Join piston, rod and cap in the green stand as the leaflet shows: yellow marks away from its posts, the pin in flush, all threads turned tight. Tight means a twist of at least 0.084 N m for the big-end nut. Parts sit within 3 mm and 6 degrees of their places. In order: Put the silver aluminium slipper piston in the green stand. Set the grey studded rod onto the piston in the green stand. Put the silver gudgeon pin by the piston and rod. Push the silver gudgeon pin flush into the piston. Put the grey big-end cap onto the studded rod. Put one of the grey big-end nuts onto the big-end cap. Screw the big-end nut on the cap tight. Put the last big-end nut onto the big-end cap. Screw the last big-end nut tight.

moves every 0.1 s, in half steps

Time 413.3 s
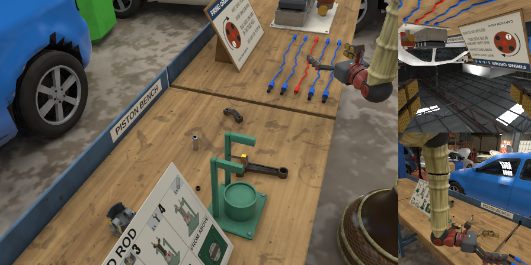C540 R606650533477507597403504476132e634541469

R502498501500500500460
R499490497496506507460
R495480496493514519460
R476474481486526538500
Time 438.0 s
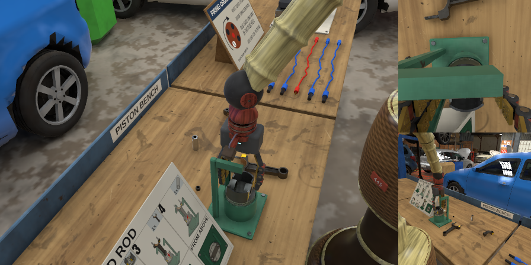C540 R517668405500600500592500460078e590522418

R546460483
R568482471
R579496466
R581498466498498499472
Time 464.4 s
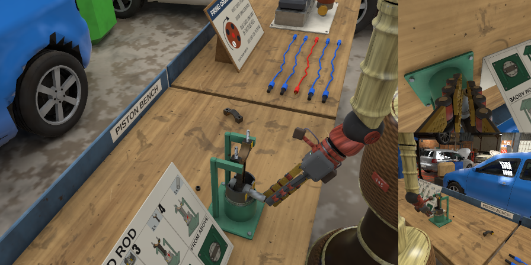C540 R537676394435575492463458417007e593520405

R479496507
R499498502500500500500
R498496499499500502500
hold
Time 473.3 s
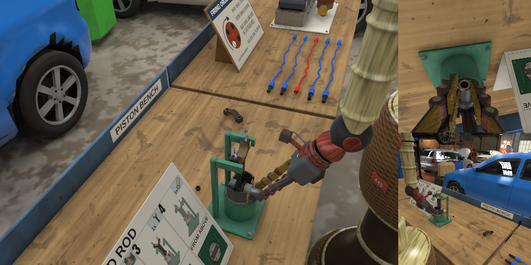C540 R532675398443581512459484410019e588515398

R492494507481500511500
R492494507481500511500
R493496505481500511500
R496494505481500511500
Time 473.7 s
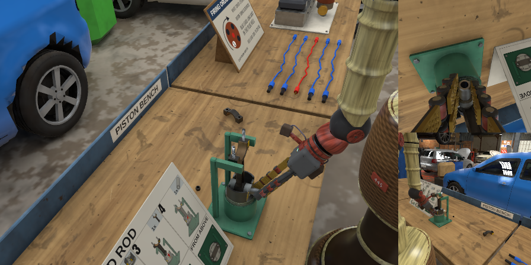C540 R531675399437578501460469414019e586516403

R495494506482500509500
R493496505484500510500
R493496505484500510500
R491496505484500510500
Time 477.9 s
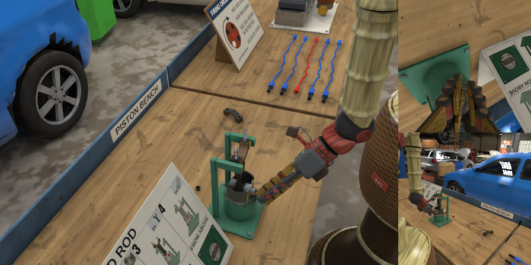C540 R532676396432573489463453420008e582521405

R487496509
R481496511
R479496510
R485498508
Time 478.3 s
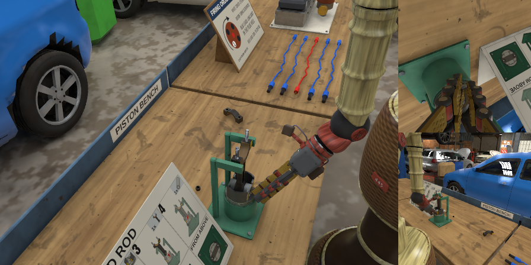C540 R530676397432573489463453420007e581521407

R492496507
R490494506
Re506502510
R490496506
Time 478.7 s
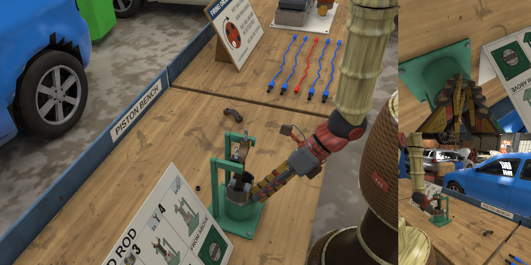C540 R529676398432573489463453420007e581521408

hold
hold
R498492499
R507490495499500502540
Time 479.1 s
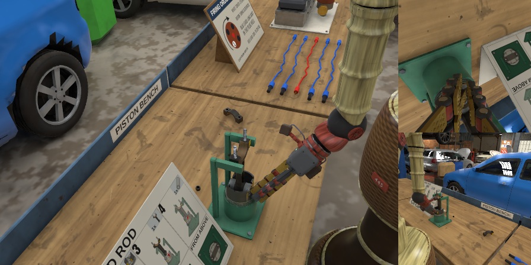C540 R529676398432573489463453420007e582521408

R533486487500500500540
R564484483502500496540
R594484499503506484540e554464480
R607488528504516469540
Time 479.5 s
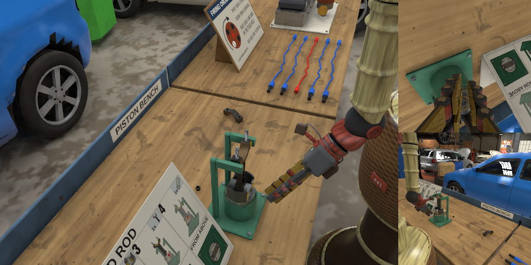C540 R541674396436576491459456420012e589516404

R594492566501528462540
R571496600498540463540
R548500620493550465540
R534502626489556468540
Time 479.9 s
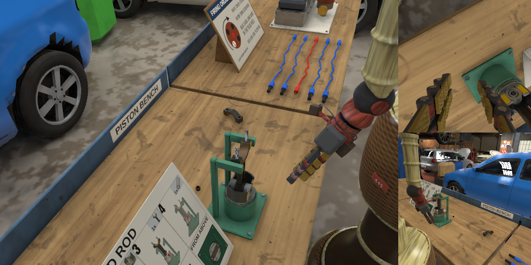C540 R556673411454589503434468432042e598506415

R523500625486558473540
R518500622484560479540
R512502620482560482540
R508502611483554485500
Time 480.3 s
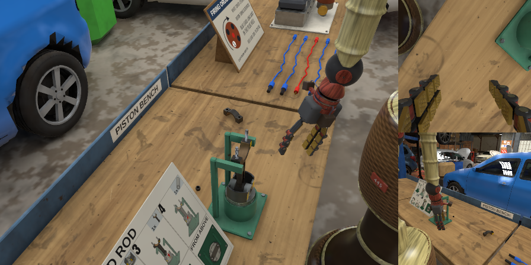C540 R561673437474596506407477471077e600504434

R503502580489538490500
R502502546493522496500
R504504529496516498500
R505502531494514499500
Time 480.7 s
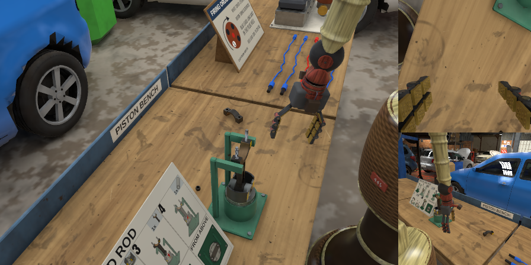C540 R560674451482598504402482496104e603505442

R503502553489522499500
R500502576483534498500e520524550
R495504600477544497500
R484506615474550498500
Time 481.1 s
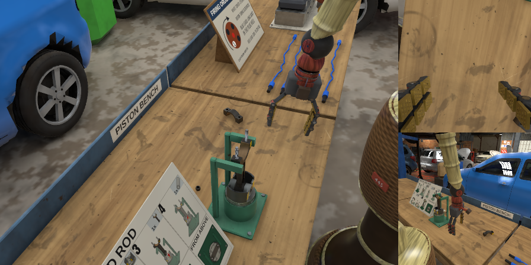C540 R560675467484599495404485523104e610511452

R479508619472550502500
R477506620471546506500
R473506618471542510500
R468508616471538514500
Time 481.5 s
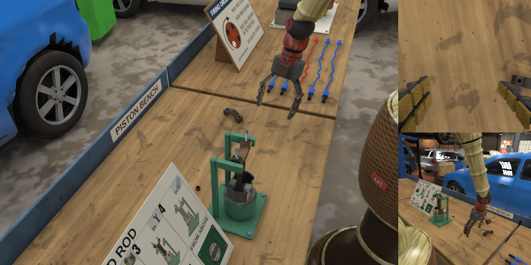C540 R554677493477595479419493557104e610520473

R457512610471534519500
R445514607470528521500
R433516592470520525500
R426520573472514526500
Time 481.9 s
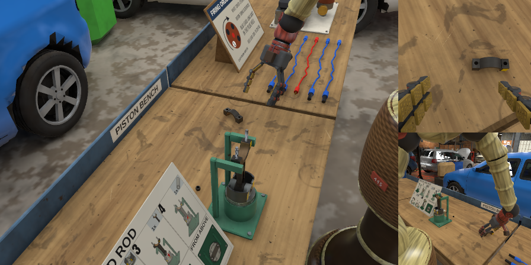C540 R542681516458583464433499574104e608537494

R435516542480508523500
R453510515488504516500
R476502499496502509500
hold
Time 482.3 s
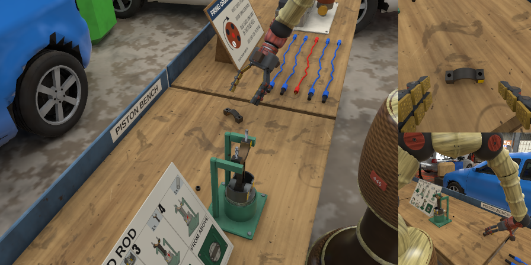C540 R531684522448573456436501577104e605549502

hold
hold
hold
hold
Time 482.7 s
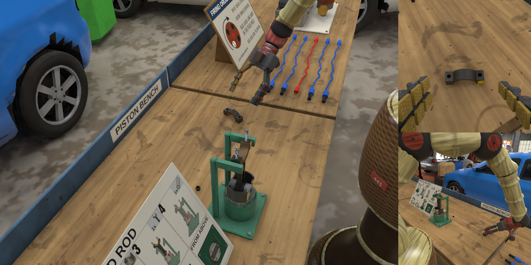C540 R531684522447573457436500577104e605549502

R500498496
R501496494
hold
hold
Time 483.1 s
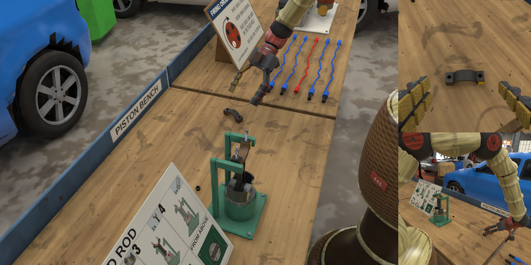C540 R531684521447573457436500577104e605548501

hold
R486516487
R473534473
R468542469
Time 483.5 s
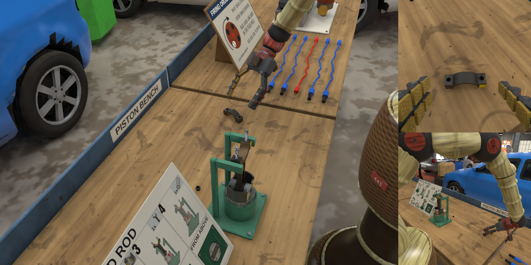C540 R528688519448573456436500577104e602552501

R472534475
R481524480
R488516488499500502472
R491512491
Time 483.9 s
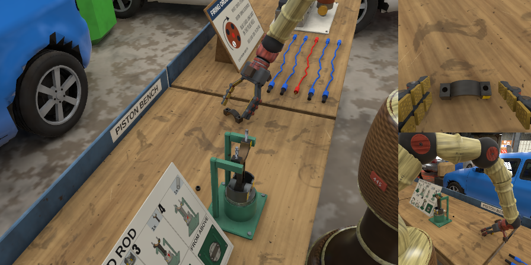C540 R523694515448573456436500577104e598557500

R494510490
R496504494
Re488500505
hold
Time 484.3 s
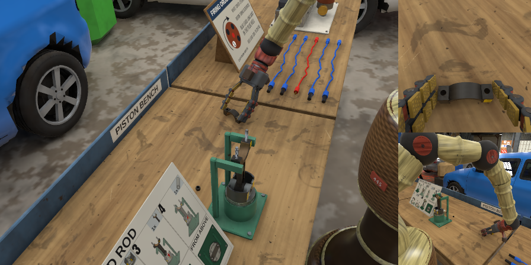C540 R521697513447573456436500577083e597558500

hold
hold
hold
R501496498500500500490
R501494498
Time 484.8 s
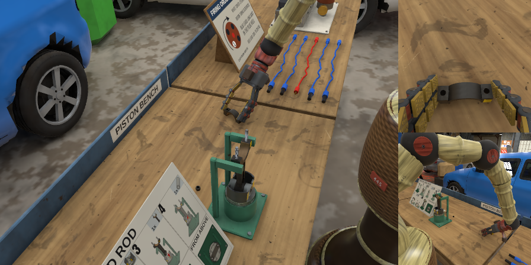C540 R521697513447573456436500577082e597558500

R503488499
R504476497501502498500
R503456495500504491500
R504436488496506480500
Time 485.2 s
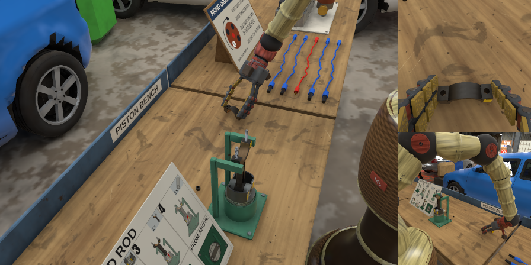C540 R521691513450575457438503578082e597554498

R504418469497510465500
R503410448501516453500
R501404429507518450500
R500402418512518453500
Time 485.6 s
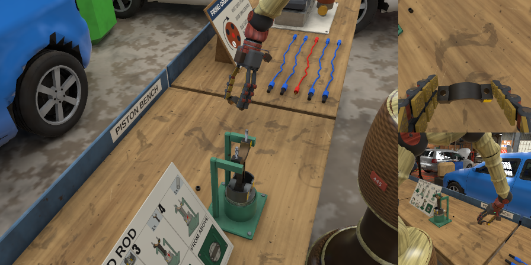C540 R522672501471589464452519586082e596534484

R500402413518520460500
R501404411523520467500
R502406410526520475500
R501408407527520482500
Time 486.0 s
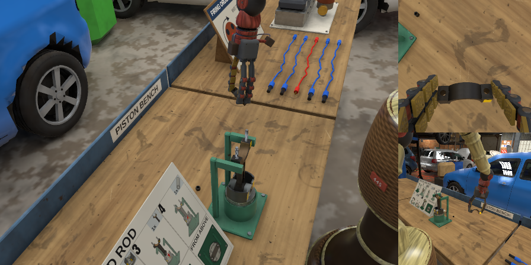C540 R522653482488598484470511595082e598514462

R499410406529522490500
R498412403530522497500
R498412401530520506500
R498416399528520511500
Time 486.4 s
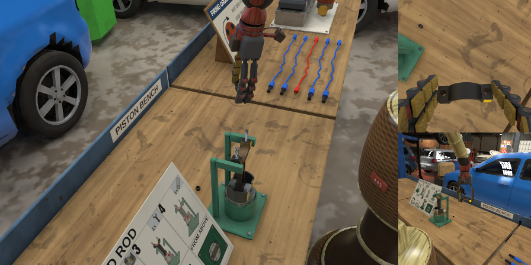C540 R521635461486599510486489598082e610502441

R498418399524520519500
R497422398521522526500
R496428395515520532500
R496432395511520537500
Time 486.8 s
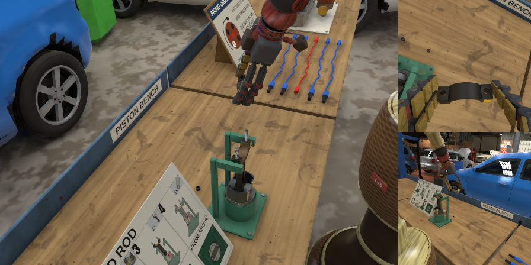C540 R520619439469591528505473596082e625495428

R498442396503518539500
R495452397497518543500
R496468400490518544500
R495488406484516541500
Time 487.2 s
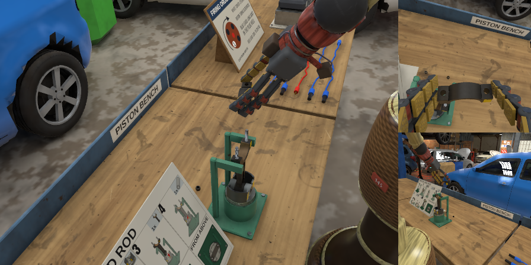C540 R519611416446578532527480594082e637496423

R495522420478516536500
R498554437475516528500
R498562463481514515500
R501550489488510505500
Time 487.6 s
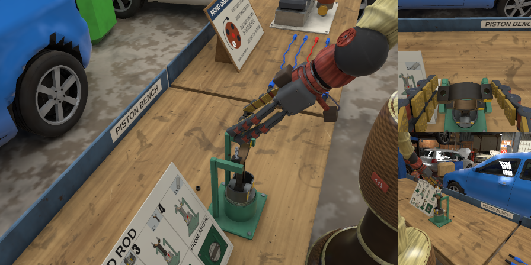C540 R518620404437572528538497592082e636503419

R502526501
R504506506
hold
hold
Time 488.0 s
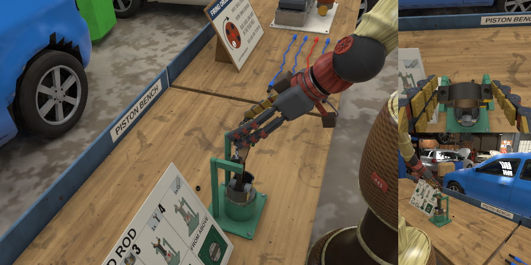C540 R518623404437573528540500592082e634505419

hold
hold
R500498504
hold
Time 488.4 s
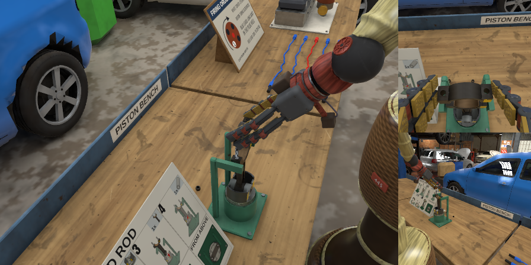C540 R518624404437573528540500592082e634505419

R502496505
R502496505499500502500
R503496504
hold
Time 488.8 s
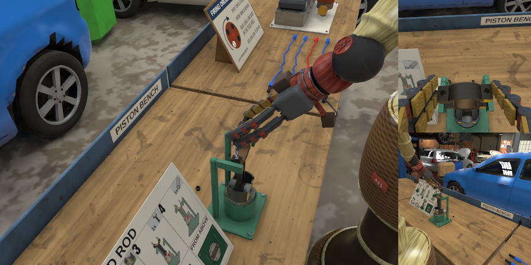C540 R518624404437572528540500592082e635505419

R501498503
R500502504500502500500
R498506504500506500500
R498506504498506499500
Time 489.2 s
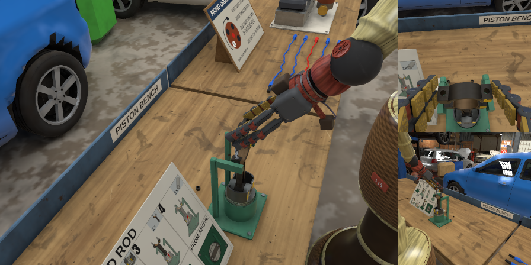C540 R518625405438573529543500590082e633505418

R498506504e482502491
R500506504e486502493
R503506504e487506494
R504506502e487508494
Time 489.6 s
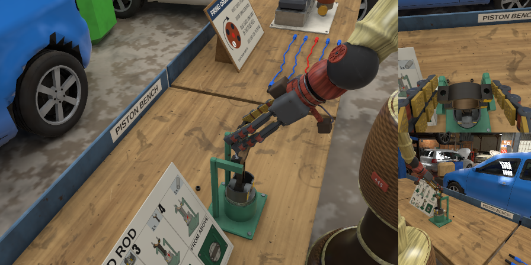C540 R517627405438573529543500590082e631506418

R502506501
R501506503
R503506504
R503506504
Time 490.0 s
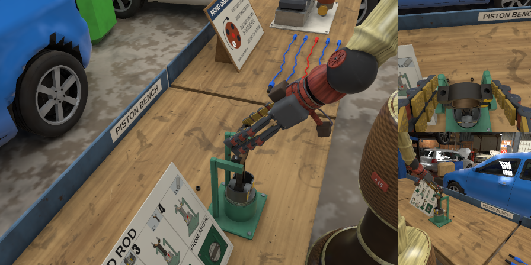C540 R517629405438573529543500590082e630507417

R501506503
R502506501
R504508502
R503506504
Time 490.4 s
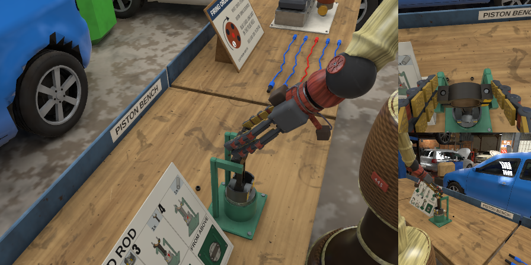C540 R517632405438573529543500590082e629508417

R501506503
R501506503
R503506504
R501506503
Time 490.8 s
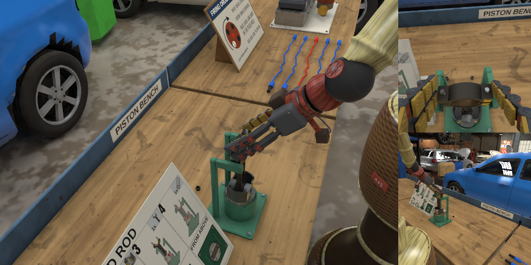C540 R517634405438573529543500590082e628509416

R501506503
R501506503
R504504502
hold
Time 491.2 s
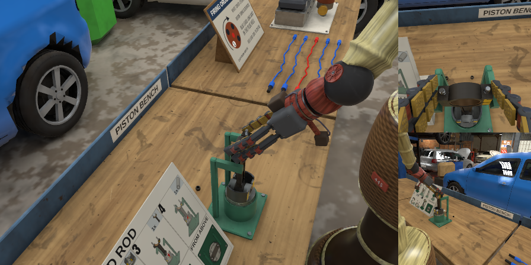C540 R517635405438573530543500590082e628510416

hold
R501500503
hold
R503500504500500500518
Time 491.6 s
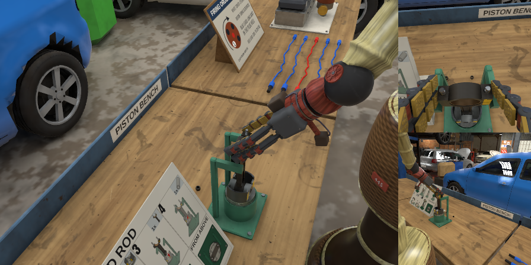C540 R517635405438573530543500590082e627510416

R503498504
R505496504
hold
hold
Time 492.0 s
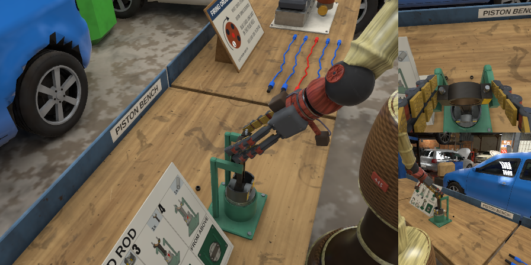C540 R518635405438573530543500590085e628510416

hold
hold
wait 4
R503496504
hold
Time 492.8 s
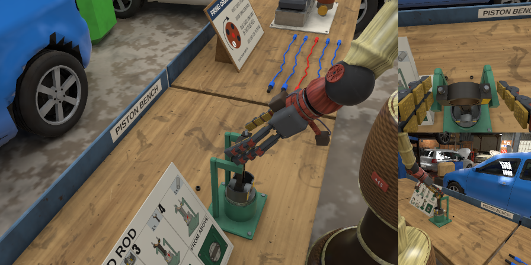C540 R518635405438573530543500590100e628510416

hold
hold
R506492501
R514482498
R528466489
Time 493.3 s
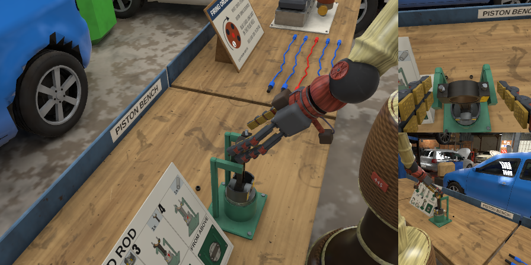C540 R519634405438573530543500590100e630509416

R537448485499500502460
R516420486499498506460
R485398490500494509460
R461386494501492507500
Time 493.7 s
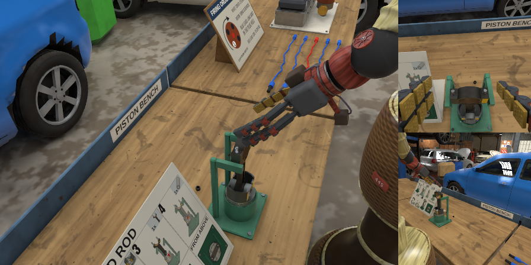C540 R521615401434570527540502592097e639503420

R447384499504490506460
R438388503509488504460
R432394507513484502460
R422406513518480495460
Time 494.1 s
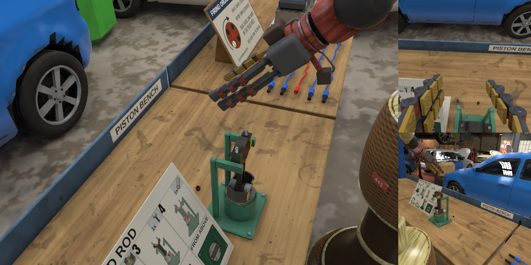C540 R508595401430567525532497595068e641497422

R412424521524476487464
R410458529529470481500
R414490534529466477500
R426522537529464472500
